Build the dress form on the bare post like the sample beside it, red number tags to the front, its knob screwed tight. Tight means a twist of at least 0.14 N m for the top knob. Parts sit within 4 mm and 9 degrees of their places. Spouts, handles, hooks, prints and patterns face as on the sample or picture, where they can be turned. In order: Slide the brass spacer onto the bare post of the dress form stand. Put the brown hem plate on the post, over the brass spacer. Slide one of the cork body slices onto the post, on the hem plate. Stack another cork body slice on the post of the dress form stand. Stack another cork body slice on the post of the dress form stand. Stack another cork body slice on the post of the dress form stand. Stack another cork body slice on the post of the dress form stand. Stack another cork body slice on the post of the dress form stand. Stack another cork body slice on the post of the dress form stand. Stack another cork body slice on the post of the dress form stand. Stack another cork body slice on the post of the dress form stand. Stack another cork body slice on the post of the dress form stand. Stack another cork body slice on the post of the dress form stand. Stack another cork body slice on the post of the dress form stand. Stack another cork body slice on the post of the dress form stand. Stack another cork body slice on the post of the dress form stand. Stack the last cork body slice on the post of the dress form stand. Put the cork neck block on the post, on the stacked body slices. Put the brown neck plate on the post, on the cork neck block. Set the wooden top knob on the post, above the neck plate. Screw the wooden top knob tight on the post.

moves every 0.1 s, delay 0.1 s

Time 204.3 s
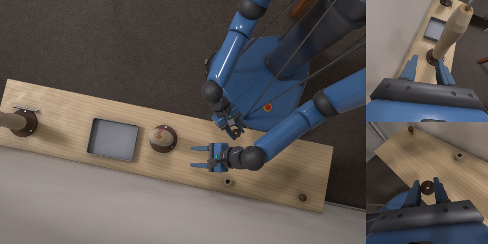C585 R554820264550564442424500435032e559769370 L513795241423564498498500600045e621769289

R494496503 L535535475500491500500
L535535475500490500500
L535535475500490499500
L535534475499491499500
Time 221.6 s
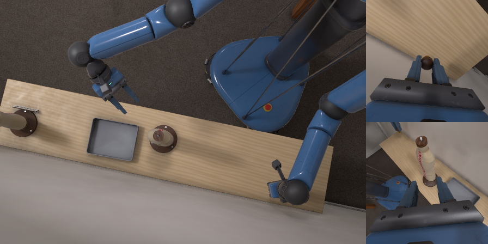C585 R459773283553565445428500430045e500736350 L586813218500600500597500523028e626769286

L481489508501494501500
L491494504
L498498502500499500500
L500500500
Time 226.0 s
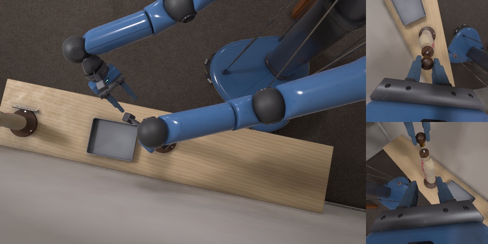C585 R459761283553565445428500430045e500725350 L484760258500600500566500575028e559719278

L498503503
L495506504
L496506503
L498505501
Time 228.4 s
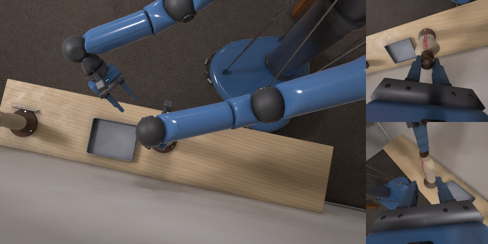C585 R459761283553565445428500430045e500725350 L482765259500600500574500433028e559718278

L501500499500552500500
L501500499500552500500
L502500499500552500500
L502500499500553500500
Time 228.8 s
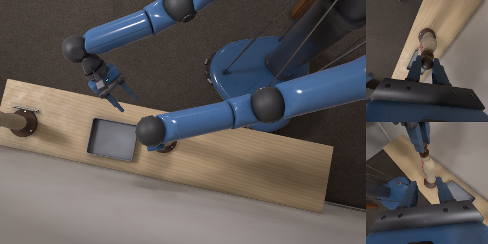C585 R459761283553565445428500430045e500725350 L482765259500600500505500400028e559718278

L502500499500553500500
L502500499500552500500
L502500499500552500500
L502500499499552500500
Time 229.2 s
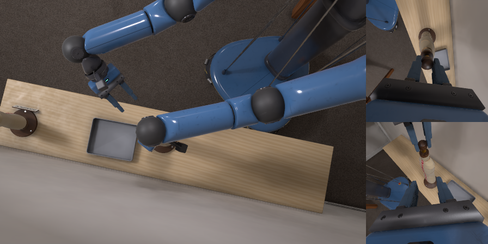C585 R459761283553565445428500430045e500725350 L482765259499600501433500426028e559718278

L501500499499552500500
L501500499500552500500
L501500499500553500500
L501500499499553500500
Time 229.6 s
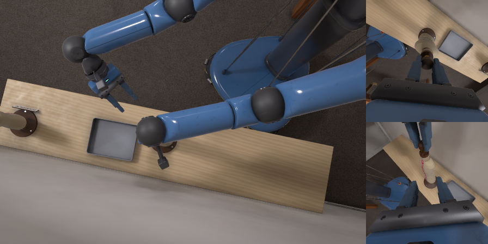C585 R459761283553565445428500430045e500725350 L482765259500600501400500495028e559718278

L501500499499552500500
L501500499500552500500
L501500499500552500500
L501500499500548500500
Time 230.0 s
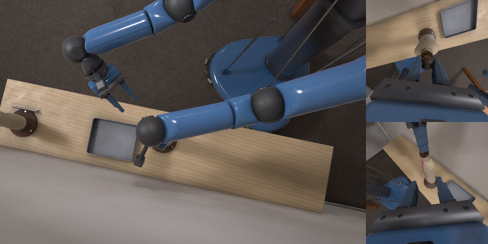C585 R459761283553565445428500430045e500725350 L482765259500600500426500568028e559718278

L501500499500530500500
L501500499500511500500
hold
hold
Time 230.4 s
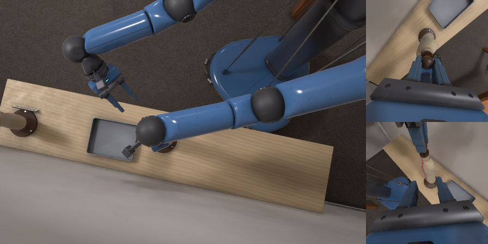C585 R459761283553565445428500430045e500725350 L482765259500600500456500590028e559718278

L501500499500499500510
L501500499500494500509
L501500499500475500500
L501500499500455500500
L501500499500446500500
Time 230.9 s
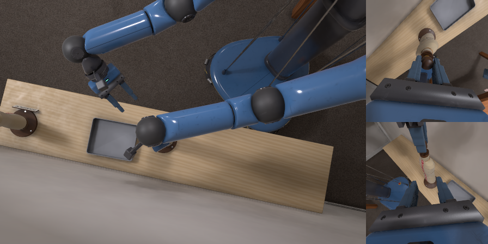C585 R459761283553565445428500430045e500725350 L482765259500600500442500582032e559718278

L500500500500445500500
L500500501500445500500
L500499501500445500500
L500499501500445500500
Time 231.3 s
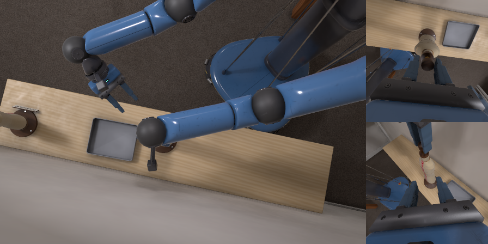C585 R459761283553565445428500430045e500725350 L482765259500600500401500512037e559718278

L500500500500445500500
L501500500500445500500
L501500500500445500500
L500499500500445500500
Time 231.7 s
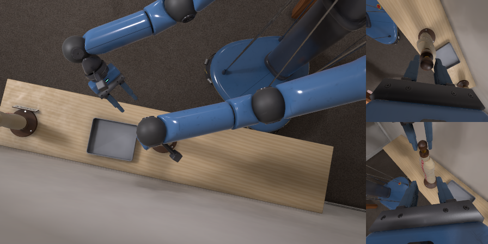C585 R459761283553565445428500430045e500725350 L482765259499600500424500435037e559719278

L500499500500445500500
L500499501501445500500
L500500501501445500500
L501500500500445500500
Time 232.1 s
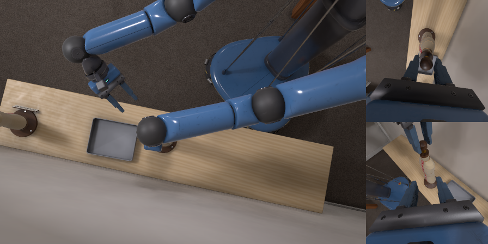C585 R459761283553565445428500430045e500725350 L482765259499600500498500400037e559719278

L501500500500446500500
L500500500500445500500
L500499500500445500500
L500499500501445500500
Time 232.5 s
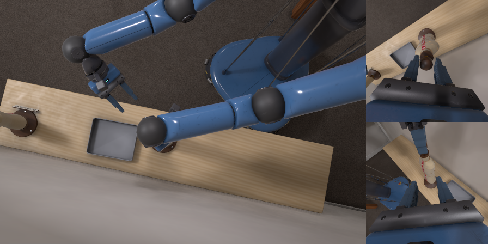C585 R459761283553565445428500430045e500725350 L482765259500600500572500431037e559719278

L500500500501445500500
L500500500500445500500
L501500500500446500500
L501499500500445500500
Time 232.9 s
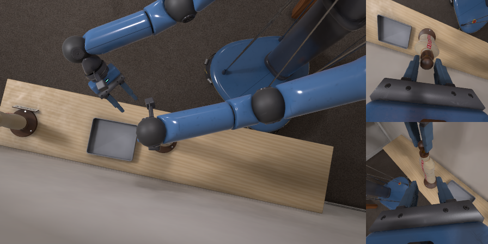C585 R459761283553565445428500430045e500725350 L482765259500600500600500508037e559718278

L501499500500445500500
L500499501500445500500
L500500501500445500500
L500500500500445500500
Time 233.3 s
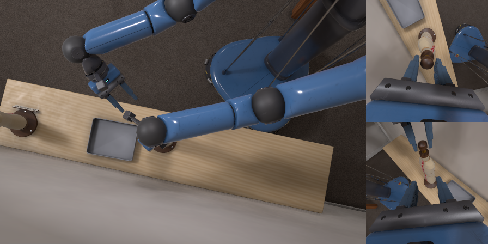C585 R459761283553565445428500430045e500725350 L482765259500600500569500572037e559719278

L500500500500449500463
L500499500500469500500
L501499500500494500500
L501500500500523500500
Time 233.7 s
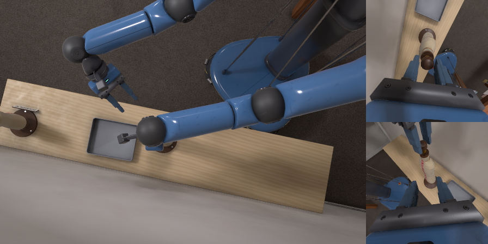C585 R459761283553565445428500430045e500725350 L482765259500600500498500600037e559718278

L500500500500545500500
L500500499500553500500
L500500500500555500500
L500500500500555500500
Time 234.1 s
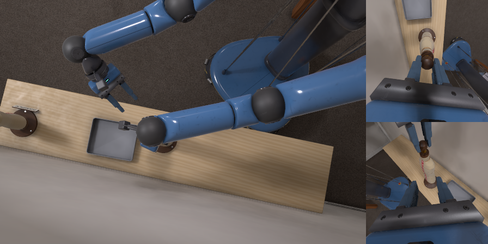C585 R459761283553565445428500430045e500725350 L482765259500600500550500587028e559718278

L501500500500555500500
L501500500500555500500
L501500500500555500500
L501500500500555500500
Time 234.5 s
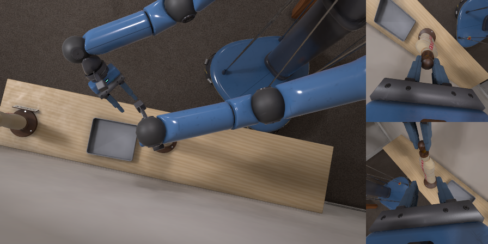C585 R459762283553565445428500430045e500725350 L482765259500600500598500521028e559718278

L501500500500555500500
L502500500500555500500
L502500500500555500500
L502500500500555500500
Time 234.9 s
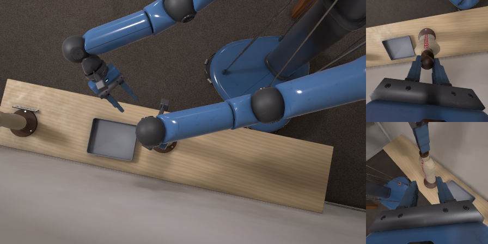C585 R459762283553565445428500430045e500725350 L482765259500600500581500441028e559718278

L502500500500555500500
L502500500500555500500
L502500500500555500500
L502500499500555500500
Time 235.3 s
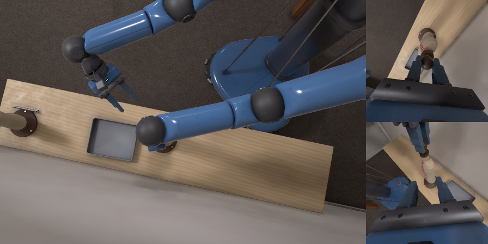C585 R459761283553565445428500430045e500725350 L482765259499600500511500401028e559718278

L503500499500555500500
L503500499500555500500
L502500499499555499500
L502500498499555500500
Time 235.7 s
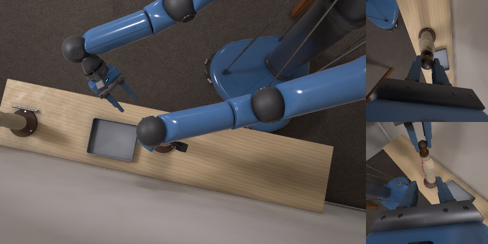C585 R459762283553565445428500430045e500725350 L482765259499600501433500425028e559719278

L502500498499555500500
L502501498499555500500
L502501498499555500500
L501501498500555500500
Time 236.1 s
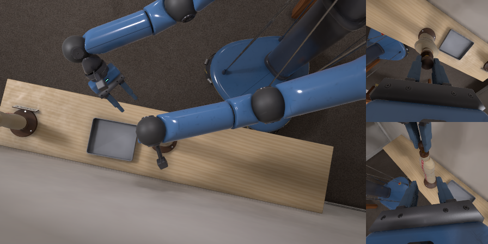C585 R459761284553565445428500430045e500725350 L482765259500600500400500499028e559718278

L501501498500554500500
L501501498500554500500
L501501498499551500500
L501501498499532501500
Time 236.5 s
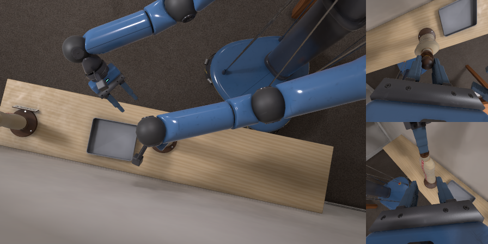C585 R459761283553565445428500430045e500725350 L482765259500600501432500573028e559718278

L501501498500511500500
hold
L501501499500500500500
hold
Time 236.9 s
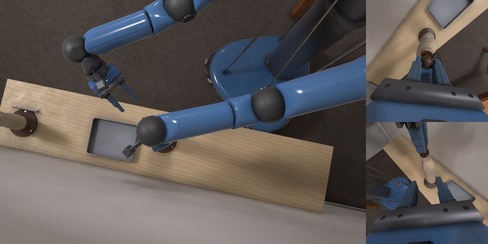C585 R459761283553565445428500430045e500725350 L482765259500600500456500590028e559718278

hold
L500500499500498500510
L500500499500494500509
L500501499500475500500
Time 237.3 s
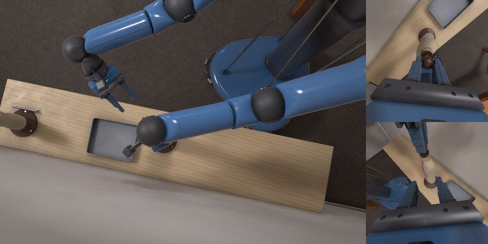C585 R459761283553565445428500430045e500725350 L482765259500600500456500590028e559719278

L501501499500455500500
L501500499500446500500
L500499499500445500500
L500499500500445500500
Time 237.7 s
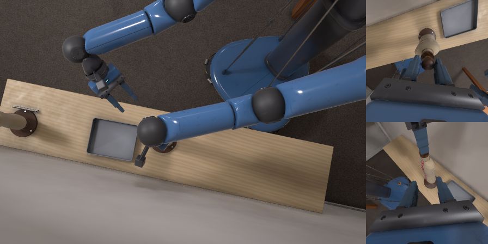C585 R459761283553565445428500430045e500725350 L482765259500600500420500560037e559719278

L500499501500445500500
L500500501500445500500
L500500500500445500500
L500500500500445500500
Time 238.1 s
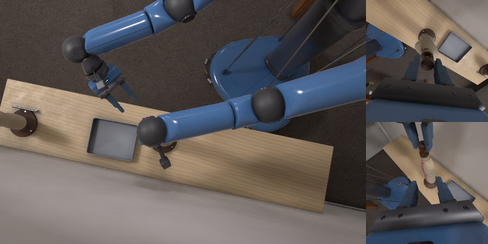C585 R459761283553565445428500430045e500725350 L482765259499600500404499471037e559719278

L500499500500445500500
L500499500501445500500
L501499500501445500500
L501500500500445500500
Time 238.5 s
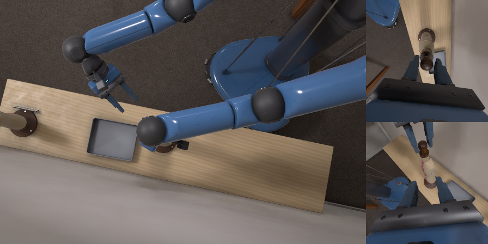C585 R459761283553565445428500430045e500725350 L482765259499600500457500410037e559719278

L501500500500445500500
L500500501500445500500
L500500500500445500500
L500499500500445500500
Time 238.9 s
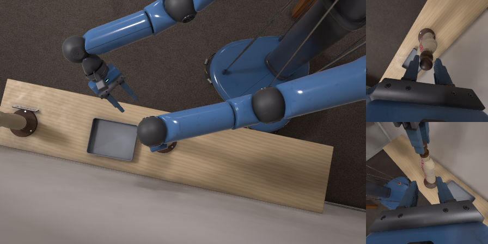C585 R459761283553565445428500430045e500725350 L482765259500600500539500408037e559719278

L500499500501445500500
L500500500501445500500
L501500500500445500500
L501499500500446500500
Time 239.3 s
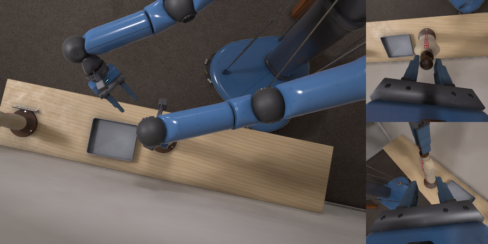C585 R459761283553565445428500430045e500725350 L482765259500600500594500467037e559718278

L500500501500445500500
L500500500500445500500
L500500500500445500500
L501499500500445500500
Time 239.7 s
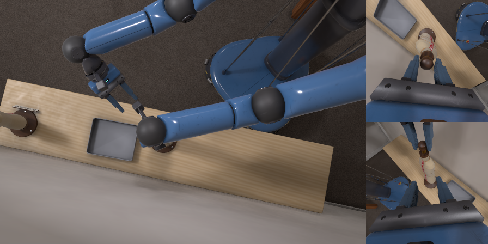C585 R459761283553565445428500430045e500725350 L482765259500600500588500547037e559719278

L501499500500445500500
L500500500500445500500
L500500500500449500463
L500499501500469500500
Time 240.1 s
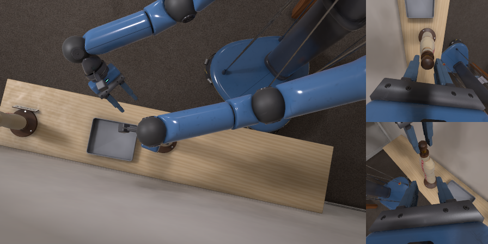C585 R459761283553565445428500430045e500725350 L482765259500600500524500597037e559719278

L500499501500494500500
L500500500500523500500
L501500500500545500500
L501500499500554500500
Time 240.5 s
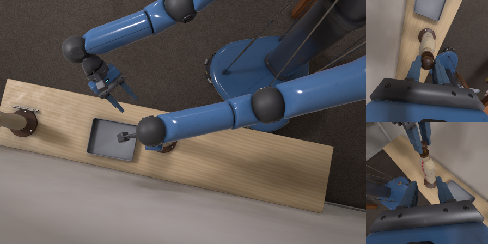C585 R459761283553565445428500430045e500725350 L482765259500600500512500599029e559718278

L501500499500555500500
L501500500500554500500
L501500500500555500500
L501500500500556500500
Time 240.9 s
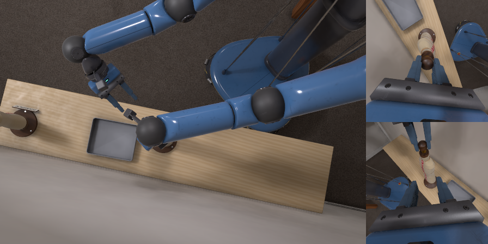C585 R459761283553565445428500430045e500725350 L482765259500600500581500559028e559718278

L501500500500555500500
L501500500500555500500
L501500500500555500500
L501500500500555500500
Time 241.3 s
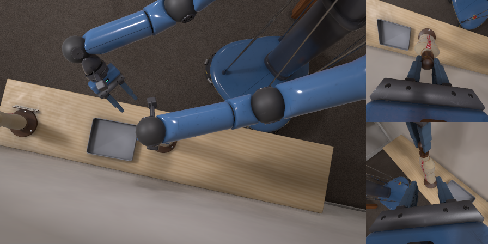C585 R459761283553565445428500430045e500725350 L482765259500600500598500479028e559718278

L502500500500555500500
L502500500500555500500
L502500500500555500500
L502500499500555500500
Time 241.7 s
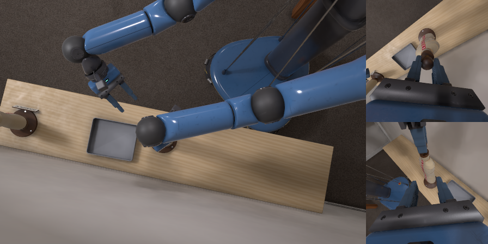C585 R459762283553565445428500430045e500725350 L482765259500600500559500419028e559718278

L502500499500555500500
L502500499500555500500
L502500499500555500500
L502500499500555500500
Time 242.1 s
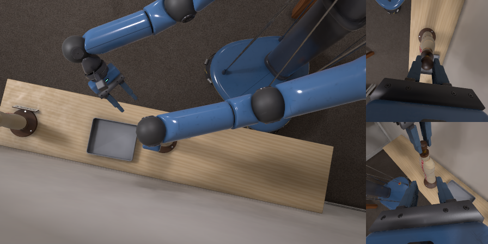C585 R459761283553565445428500430045e500725350 L482765259499600500470500405028e559719278

L502500499500555500500
L502500499499555500500
L502500499499555500500
L502500499499555500500
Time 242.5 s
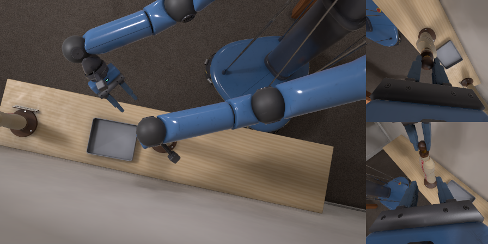C585 R459761283553565445428500430045e500725350 L482765259499600501409500458028e559719278

L502500499500555500500
L501501499500555500500
L501501499500555500500
L501501499499555500500
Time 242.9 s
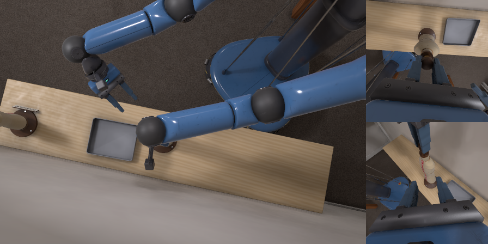C585 R459761283553565445428500430045e500725350 L482765259500600501405500530028e559718278

L501501499500551500500
L501501499500532500500
hold
hold
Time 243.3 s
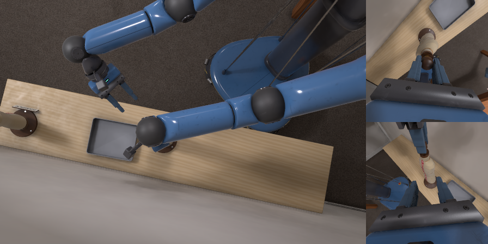C585 R459761283553565445428500430045e500725350 L482765259500600500454500589028e559718278

L501500499500500500500
hold
hold
L501500499500498500510
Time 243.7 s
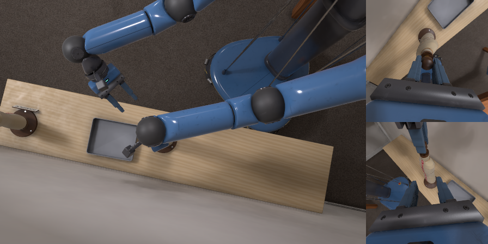C585 R459761283553565445428500430045e500725350 L482765259500600500456500590028e559718278

L501500499500494500509
L501500499500475500500
L501500499500455500500
L500500500500447500500
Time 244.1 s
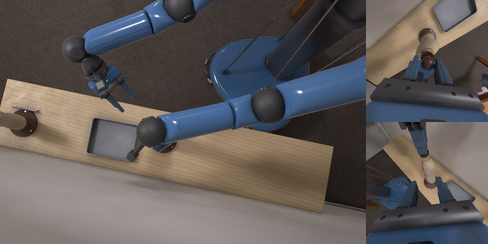C585 R459761283553565445428500430045e500725350 L482766259500600500441500581038e559719278

L500500501500445500500
L500499501500445500500
L500499501500445500500
L500499500500445500500
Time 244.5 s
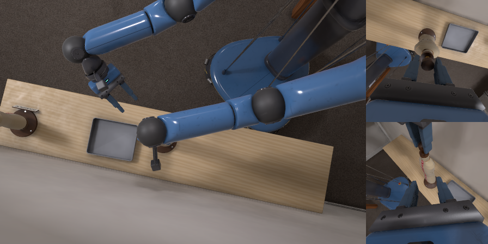C585 R459761283553565445428500430045e500725350 L482766259500600500400500502037e559719278

L500500500500445500500
L500500500500445500500
L501500500500445499500
L501499500500446500500
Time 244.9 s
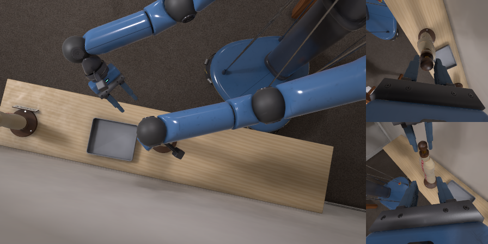C585 R459761283553565445428500430045e500725350 L482766259500600500432500427037e559719278

L500499500500445500500
L500500500501445500500
L500500500500445500500
L501500500500445500500
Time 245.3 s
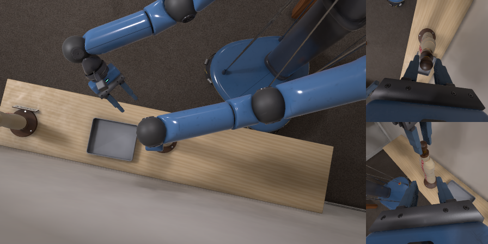C585 R459761283553565445428500430045e500725350 L482766259500600500508500400037e559719278

L500499501500445500500
L500499500500445500500
L500499500500445500500
L501500500500445500500
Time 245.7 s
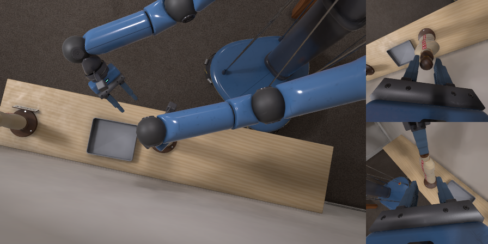C585 R459761283553565445428500430045e500725350 L482766259500600500573500431037e559719278

L501500500500445500500
L500500500500445500500
L500500500500445500500
L500499500500445500500
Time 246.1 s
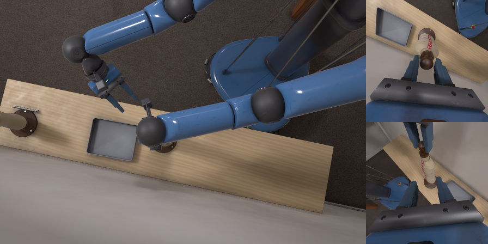C585 R459761283553565445428500430045e500725350 L482766259500600500600500508037e559718278

L500499501500445500500
L500499500500446501500
L501500500500446501500
L501500500500445500500
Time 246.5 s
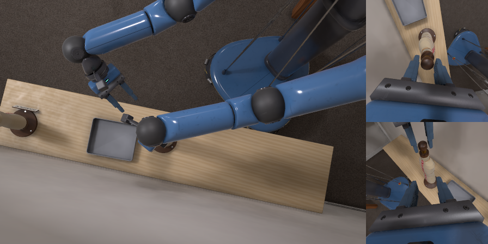C585 R459761283553565445428500430045e500725350 L482765259500600500561500579037e559718278

L500500500500449500463
L500499500500469500500
L501500501500494500500
L500500501500523500500
